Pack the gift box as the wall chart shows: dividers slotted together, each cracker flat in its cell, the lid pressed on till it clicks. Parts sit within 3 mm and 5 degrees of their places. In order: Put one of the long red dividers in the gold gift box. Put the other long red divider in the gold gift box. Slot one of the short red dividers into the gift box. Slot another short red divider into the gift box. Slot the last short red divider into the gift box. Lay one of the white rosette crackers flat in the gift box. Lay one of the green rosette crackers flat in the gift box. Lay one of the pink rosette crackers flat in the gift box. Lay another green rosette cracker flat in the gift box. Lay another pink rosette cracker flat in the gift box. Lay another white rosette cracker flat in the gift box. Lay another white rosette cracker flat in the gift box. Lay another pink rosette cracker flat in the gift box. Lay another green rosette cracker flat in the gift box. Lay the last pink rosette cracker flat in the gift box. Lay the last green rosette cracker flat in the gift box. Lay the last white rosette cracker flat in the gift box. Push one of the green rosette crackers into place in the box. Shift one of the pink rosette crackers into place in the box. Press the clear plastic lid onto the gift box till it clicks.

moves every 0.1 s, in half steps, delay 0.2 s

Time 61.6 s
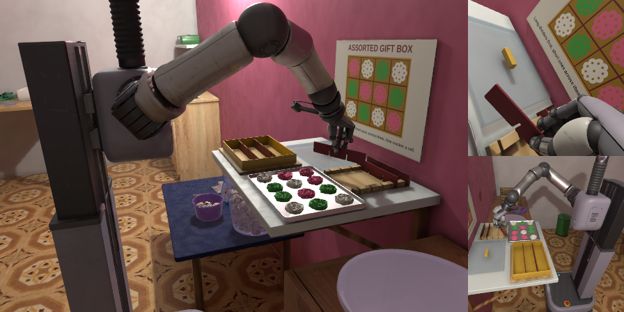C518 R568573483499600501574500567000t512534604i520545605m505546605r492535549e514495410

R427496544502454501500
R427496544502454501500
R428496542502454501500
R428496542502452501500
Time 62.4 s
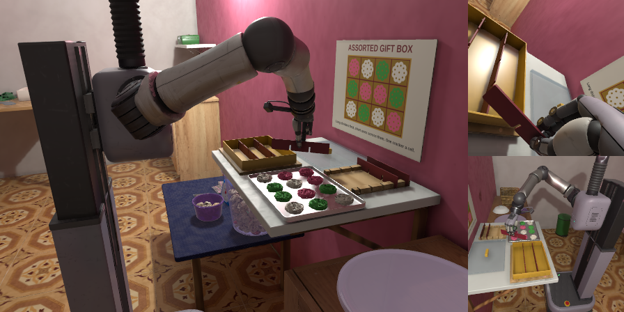C518 R544572497498600503528498596000t512533604i520544605m505546605r492535549e517502407

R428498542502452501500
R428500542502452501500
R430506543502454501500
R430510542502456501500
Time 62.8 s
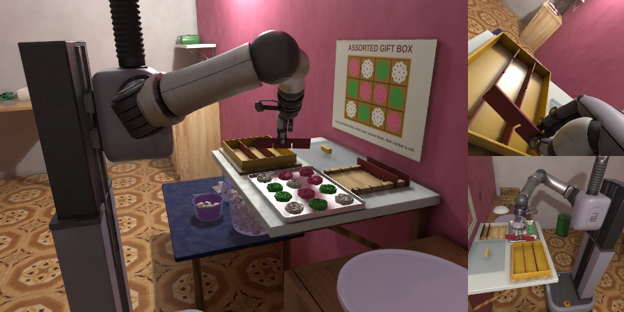C518 R534572503498600503504497600000t512533604i520544605m505546605r492535549e519506409

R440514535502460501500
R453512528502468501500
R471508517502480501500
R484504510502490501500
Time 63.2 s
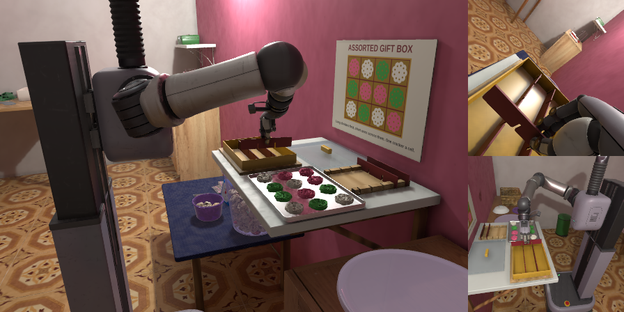C518 R523574509497600503479496598000t512533604i520544605m505546605r492535549e522511414

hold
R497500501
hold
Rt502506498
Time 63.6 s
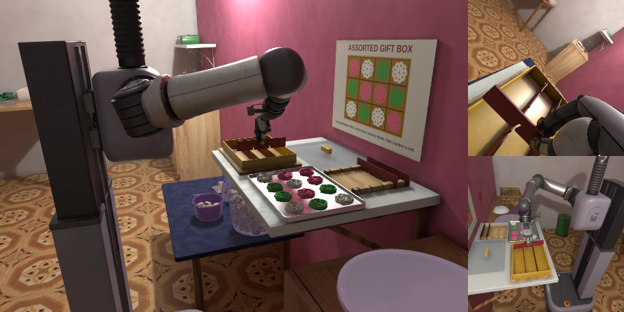C518 R520575511496600504472495596000t512533604i520544605m505546605r492535549e523513416

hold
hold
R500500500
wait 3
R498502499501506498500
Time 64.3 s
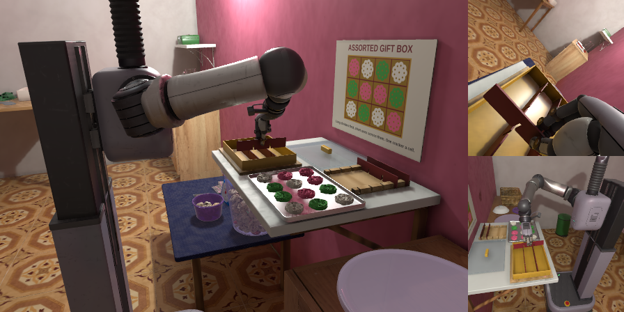C518 R521575511496600504472495596000t513534604i520545605m505546605r492535549e523514416

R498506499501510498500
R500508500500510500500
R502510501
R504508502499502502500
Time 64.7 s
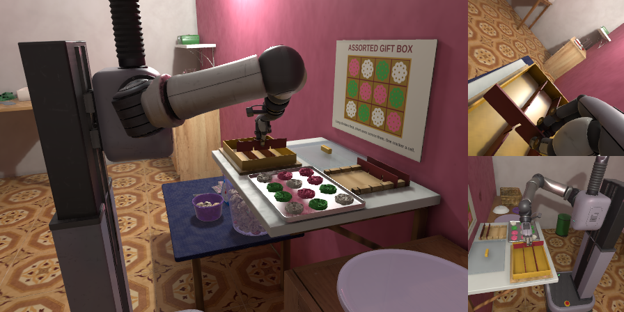C518 R521575510497600504475495597000t513534604i520545605m505546605r492535549e523513416

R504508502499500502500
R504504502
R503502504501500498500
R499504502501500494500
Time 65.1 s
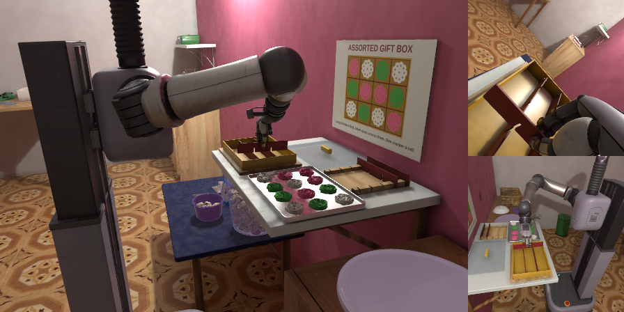C518 R521577511496600504477495597000t513534604i520545605m505546605r492535549e523513416

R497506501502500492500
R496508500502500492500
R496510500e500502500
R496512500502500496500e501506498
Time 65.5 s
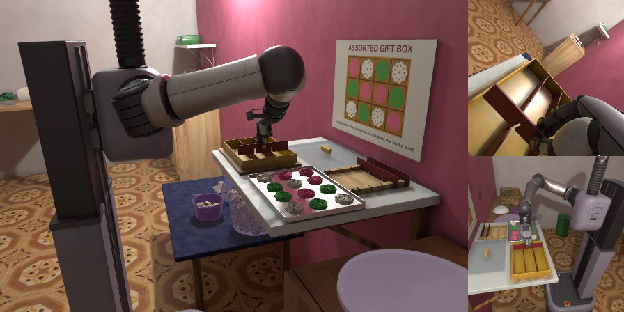C518 R522578511498600504477495597000t513534604i520545605m505546605r492535549e523513417

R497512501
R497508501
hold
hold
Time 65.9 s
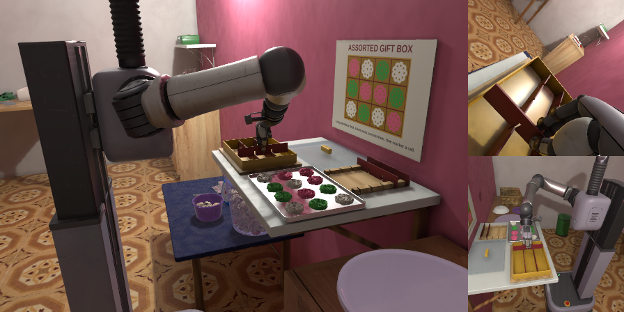C518 R521580511500600505477495597000t513534604i520545605m505546605r492535549e523513416

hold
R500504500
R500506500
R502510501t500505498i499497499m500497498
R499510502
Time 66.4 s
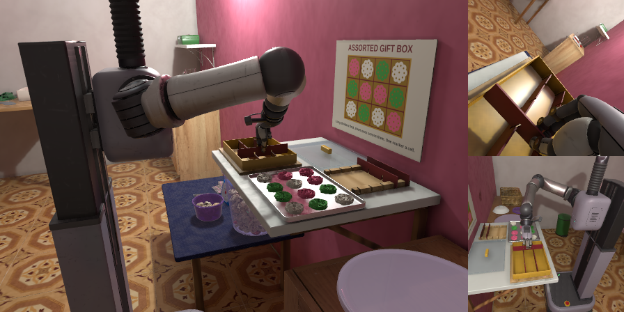C518 R521581510500600505477495597000t513534604i520545605m505546605r492535549e523513416

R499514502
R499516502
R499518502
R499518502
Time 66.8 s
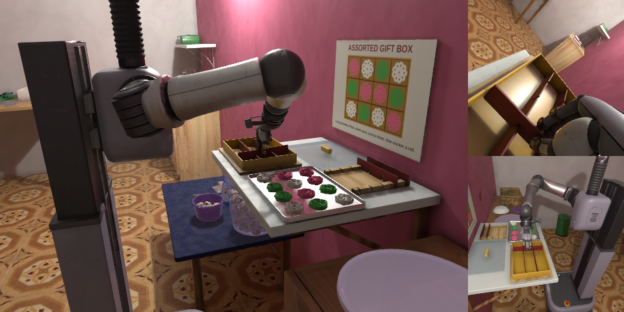C518 R521583511500600505477495597000t512533604i520545605m505545605r492535549e523514417

R499514502
Rt501504499i500498499m500498499
R498504499t500501500i500499500m500499500
Rt500499500i500501500m500501500
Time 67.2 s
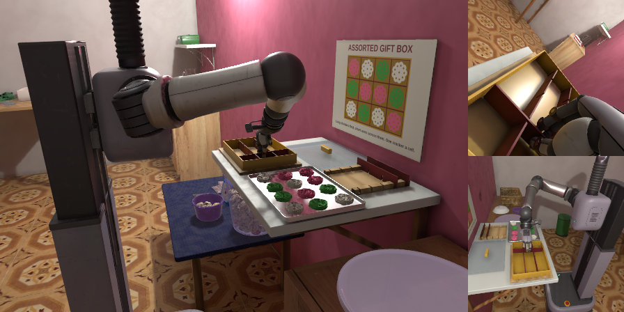C518 R522586511500600505477495597000t512533604i520545605m505545605r492535549e524516418

R497500501t500498500i500502500m500502500
Rt500497500i500504500m500504500
Rt500496500i500505500m500505500
Rt500496500i500505500r500499503
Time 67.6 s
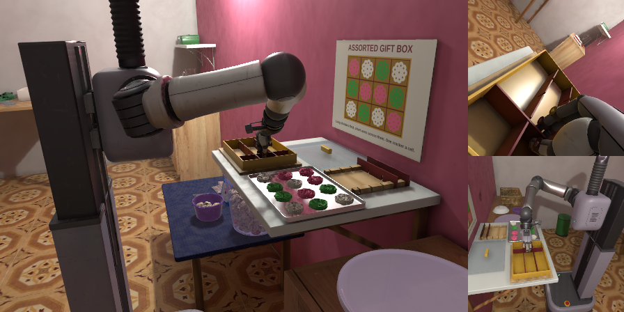C518 R521586511500600505477495597003t512531604i520547605m505548605r492535549e524516418

Rt500496500i500504500m500503500r500499504
Rr500499504
Rr500500503
Rr500500502
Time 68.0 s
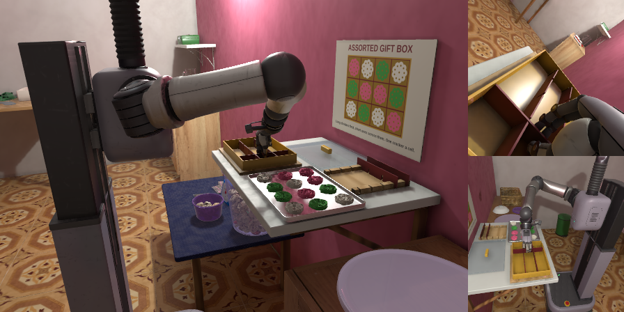C518 R521586511500600505477495597012t512527604i520552605m505552605r492534553e524516418

hold
Rr500500501
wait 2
R500476500
R501454498500502500500
R514434494500514500500
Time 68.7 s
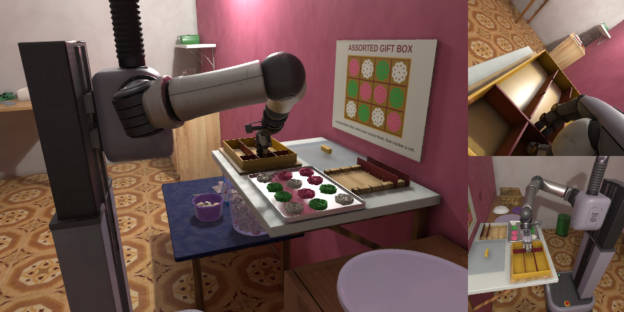C518 R521585511500600505477495597013t512526604i520552605m505552605r492534555e523515418

R530434484500530500500e484454474
R555452474499542502500e482456469
R571474464499548502500e482464469
R583490458497550501500e483468476
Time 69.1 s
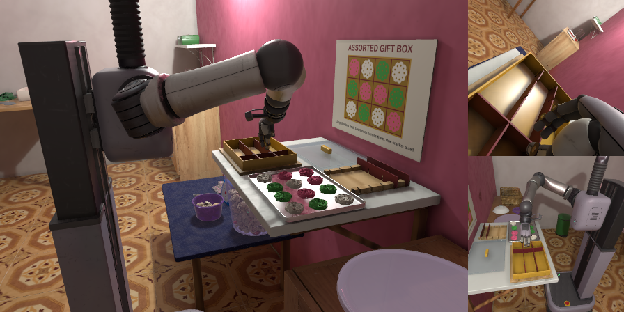C518 R525576509501600505487495599013t512526604i520552605m505552605r492534555e522510415

R588496457497550501500
R588498457497550501500
R588498457497550501500
R586498458500550500500
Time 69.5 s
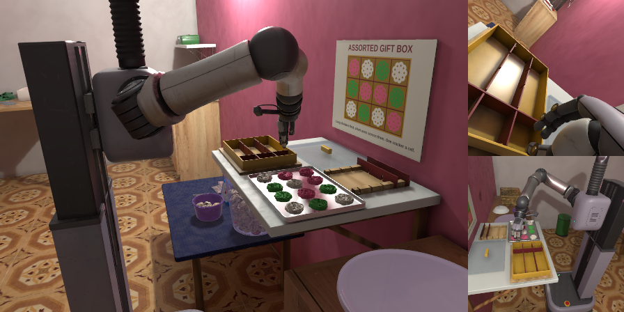C518 R538574502501600504515496599013t512526604i520552605m505552605r492534555e519505410

R586498458498550499500
R586498458498550499500
R588498457497550501500e495482511
R588498457497550501500e497488514
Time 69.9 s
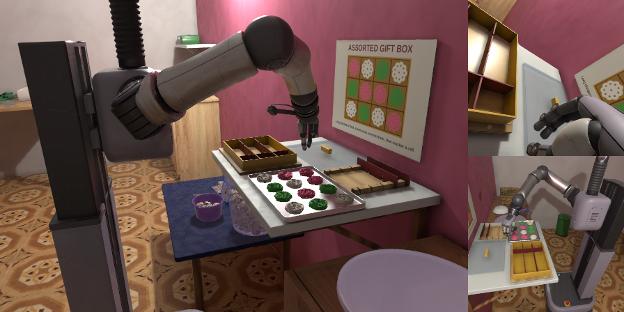C518 R553574494501600503543497590013t512526604i520552605m505552605r492534555e517500410

R588498457497550501500e500492518
R588498457498550499500e500492522
R587498458498550499500
R587498458498550499500
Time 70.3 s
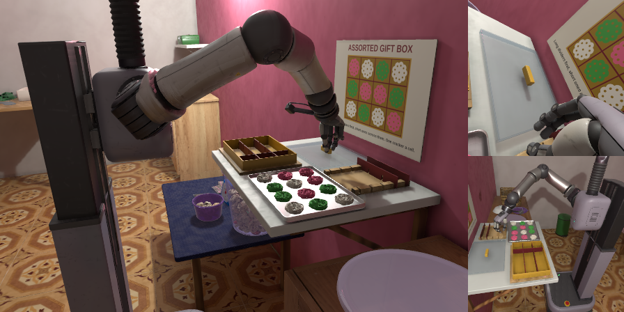C518 R570574486501600502570498571013t512526604i520552605m505552605r492534555e516498413

R586502458497550501500
R583508458497550501500
R579514461498546499500
R567518468498540499500
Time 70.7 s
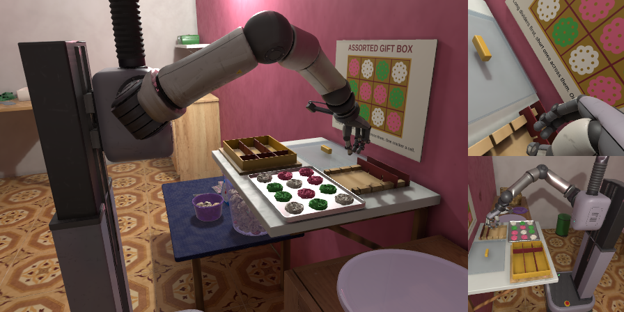C518 R585574478500600500588500548013t512526604i520552605m505552605r492534555e518499418

R550518476500532500500
R529512486500520500500
hold
hold
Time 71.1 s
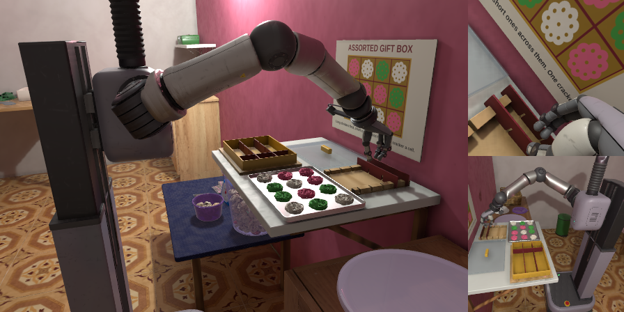C518 R595577474500600500595500530013t512526604i520552605m505552605r492534555e519502422

hold
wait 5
R496508503
R496520503
R496530503
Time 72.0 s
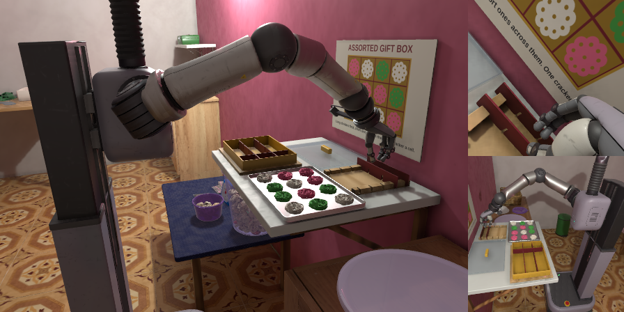C518 R596578473500600500596500528013t512526604i520552605m505552605r492534555e520503423

R498532504e507518504
R499528502
R497524501
hold
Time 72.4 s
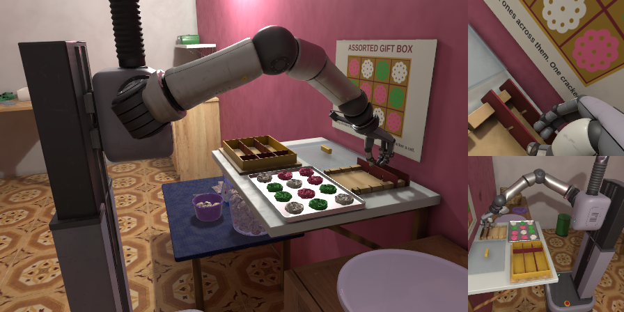C518 R596582474500600500596500528013t512526604i520552605m505552605r492534555e521504425

R497506501
hold
Rt500503500i500496500m500496500
Rt500504500
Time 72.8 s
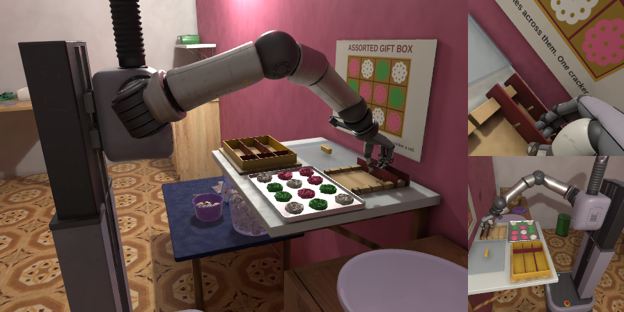C518 R595585474500600500596500528013t512526604i520552605m505552605r492534555e521506425

Rt500504500i500495500m500496500
Rt500504500i500495500m500495500
Rt500504500i500495500
Rt500504500i500495500m500495500
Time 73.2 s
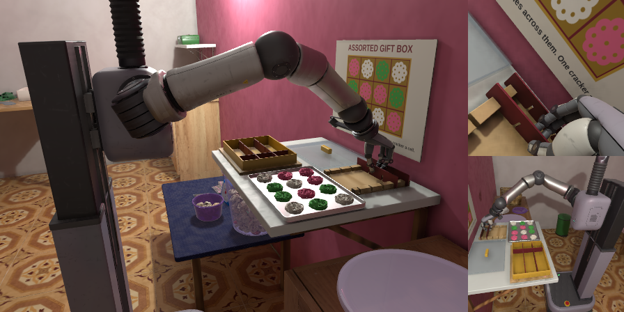C518 R596586474500600500596500528006t512529604i520549605m505549605r492534555e521506425

Rt500504500i500496500m500496500
Rt501503499i499498499m500499499
Rt501505497i499498498m499498498r500500498
hold
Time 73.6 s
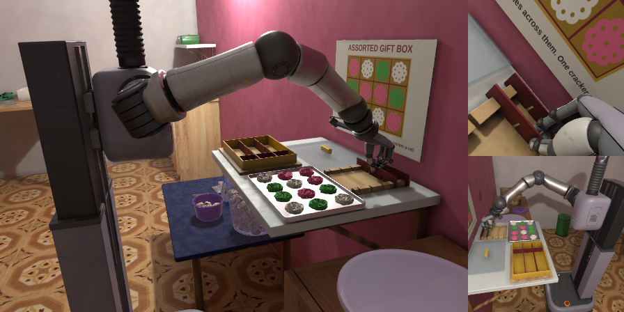C518 R596585474500600500596500528000t512532605i521544606m506544606r492534555e521506425

Rt501508498i499496499m500496499r500500497
Rt501507499m500496499
hold
R496496503i499495498r500500498
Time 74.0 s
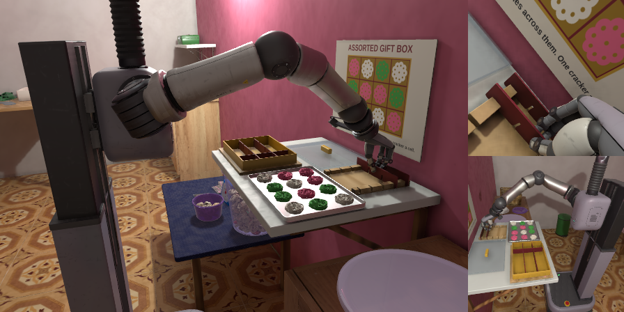C518 R596585474500600500596500528000t513533604i520544605m505545605r492534553e521506425

R497490501
R497484501
R497478501t500507498i499496499r500501499
R497470501
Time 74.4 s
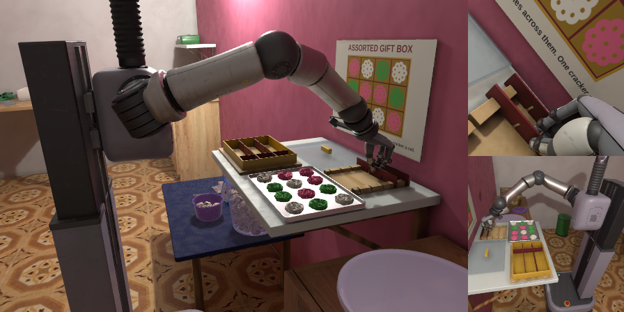C518 R596585474500600500596500528000t513533605i520544606m505544605r492534551e521506425

R496462503
R497454501
R497450501
R497458501
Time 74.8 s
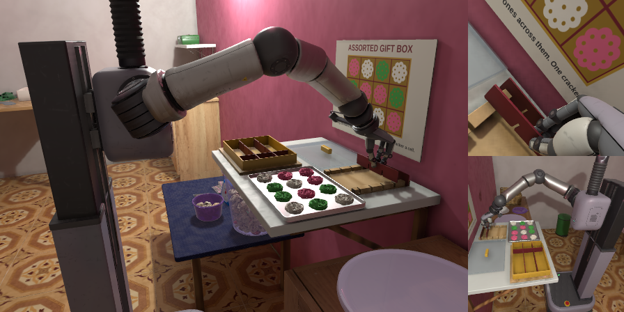C518 R596581474500600500596500528000t512533605i520544606m505544605r492535550e521504424

hold
hold
hold
hold
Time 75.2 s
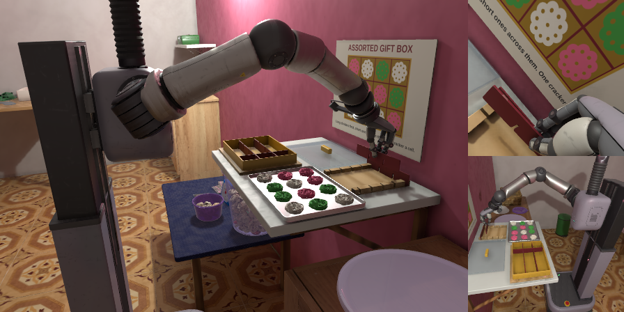C518 R595574474500600500596500528000t512533605i520544606m505544605r492535550e519501423

R480496513500490500500
R461496525500478500500
R438494541500466500500
R425494548500458500500e491486478
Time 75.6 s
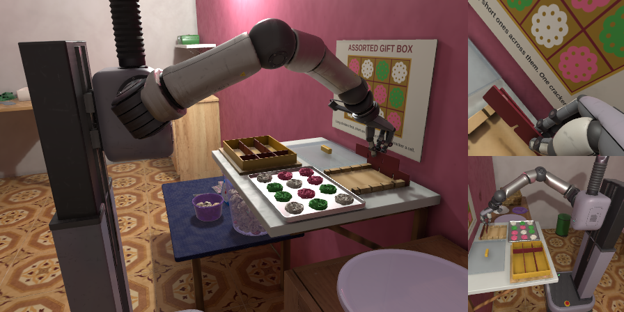C518 R594574475500600500595500531000t512533605i520544606m505544605r492535550e519501422

R416494552500454500500e492488476
R414496556500452500500e494492477
R412496557500452500500e495494482
R412496557502452501500
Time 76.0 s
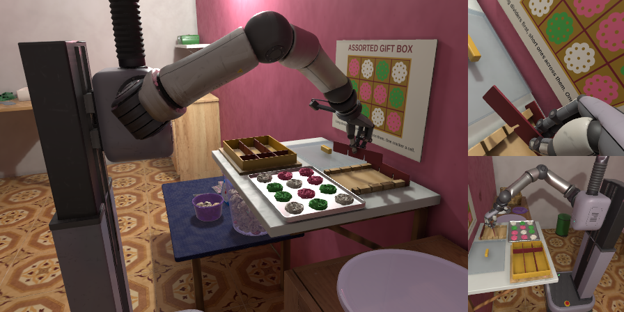C518 R582573482500600500585500552000t512533605i520544606m505544605r492535550e517498419

R413494555502452501500
R413494555501452503500
R413496555499452502500
R412496557499452502500
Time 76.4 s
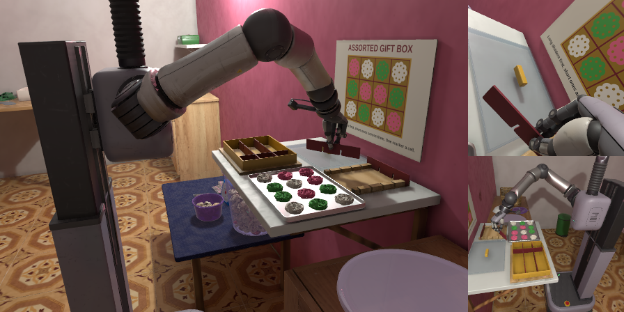C518 R568573492500600501567499574000t512533605i520544606m505544605r492535550e517497417

R412496557500452500500
R412496557502452501500
R413496555502452501500e513526506
R413496555502452501500e514528512
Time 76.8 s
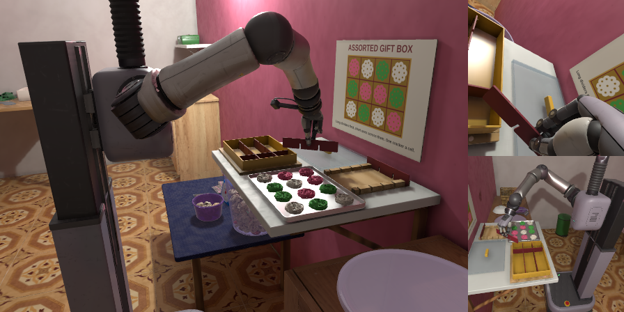C518 R553572501500600500544500590000t512533605i520544606m505544605r492535550e517498416

R413496555500452500500e515530519
R414496558500452500500e514526527
R412496557499452502500
R414500556501452503500
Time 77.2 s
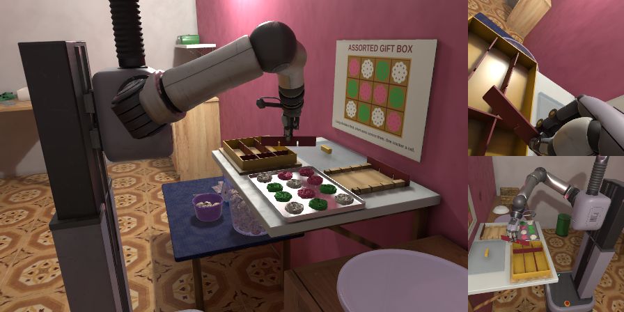C518 R539572510500600500518500598000t512533605i520544606m505544605r492535550e519502418

R416506552501454503500
R422512549502456501500
R435512541502464501500
R450512533500472500500
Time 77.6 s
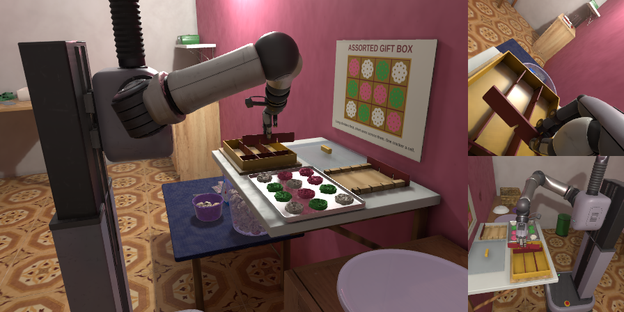C518 R525572519499600500490500600000t512533605i520544606m505544605r492535550e522507425

R470508521500484500500
R485504508500492500500
hold
hold
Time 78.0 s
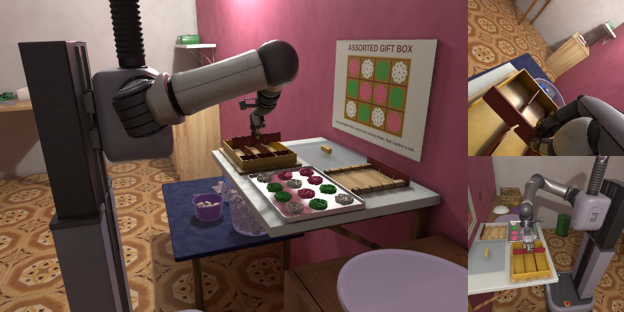C518 R517574524499600500474499597000t512533605i520544606m505544605r492535550e523511431

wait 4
R500500500
hold
hold
R499502502500500504500
R501506503500502509500
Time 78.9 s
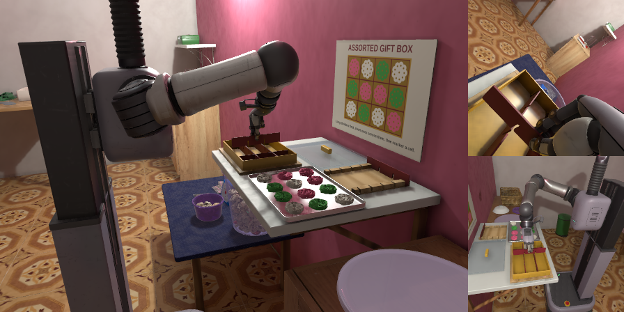C518 R517574524498600500474499597000t512533605i520544606m505544605r492535550e523511431

R501510503
R502510501499502506500
R504508502t502507498r500500499
R504506502499500502500
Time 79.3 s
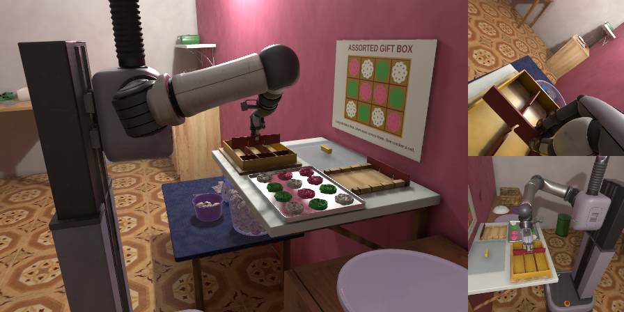C518 R517576524495600500475498597000t512533605i520544606m505544605r492535550e523513431

R504504502
R501502503501500498500
R499504502501500494500
R497504501502500492500
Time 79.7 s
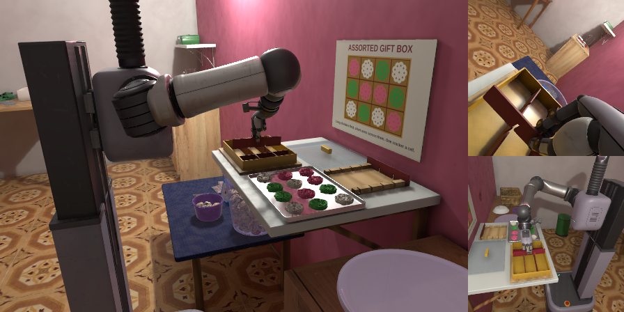C518 R518577525493600500475498597000t513533605i520544606m505544605r492535549e523514431

R496508500502500492500
R496510498
R496512498502500496500
R497512501
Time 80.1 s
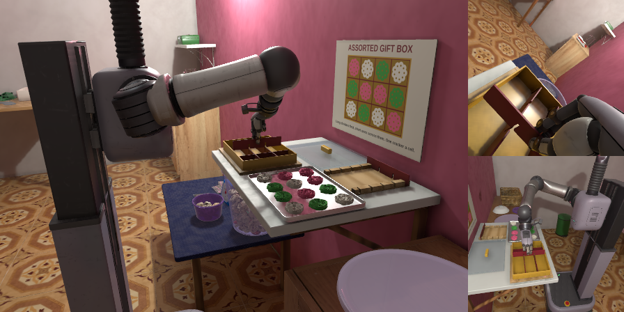C518 R518577525497600501475498597000t513533605i520544606m505544605r492535549e523513431

R497510501
hold
hold
Rt500508498
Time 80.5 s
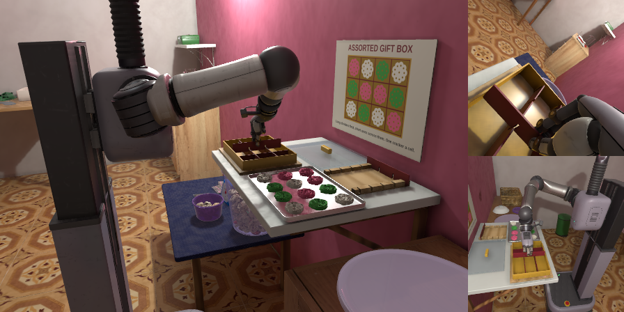C518 R517580525498600502475498597000t513533605i520544606m505544605r492535549e523513432

hold
hold
R500502500500498500500
R500506500
